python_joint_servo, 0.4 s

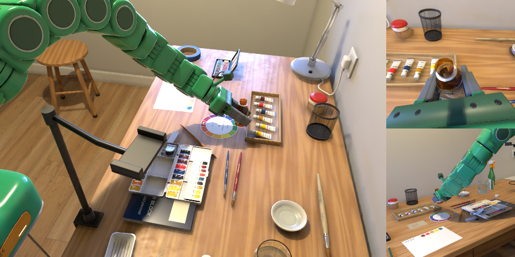R joints -45 20 -12 20 -75 15 -62, 670 552 82, 86 -6 -51, 6 -98 21, 43. Camera 650 -233 725, -14 73 -67, 98 20 1
arm.servo_j([-0.791, 0.352, -0.209, 0.344, -1.314, 0.265, -1.086])
arm.gripper.move(0.043)

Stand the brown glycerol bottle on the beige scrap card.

arm.servo_j([-0.867, 0.385, -0.208, 0.288, -1.222, 0.289, -1.095])
arm.gripper.move(0.035)
